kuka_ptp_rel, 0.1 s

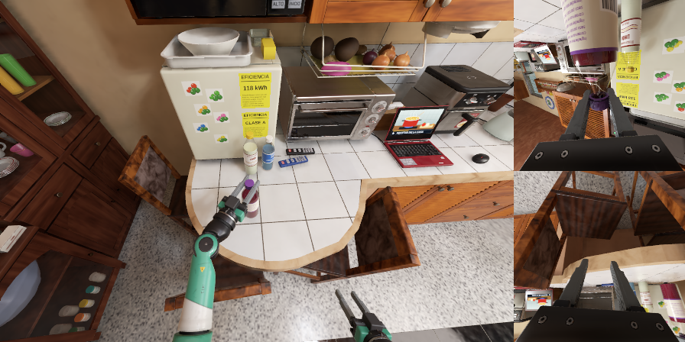R joints 54 -38 128 -149 54 142, 209 -316 912, 68 -23 -70, 40 91 10, 42. L joints -18 39 54 -100 28 100, 599 -118 1130, 69 -72 -4, 72 69 0, 31. Torso joints 378. Base. Camera 272 -25 1610, 59 -20 -78, -32 -95 0

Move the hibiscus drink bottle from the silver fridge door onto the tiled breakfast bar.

L: PTP_REL {A1 0.00, A2 0.41, A3 -2.37, A4 4.20, A5 -0.17, A6 -4.60}
L: GRIP(0.0)
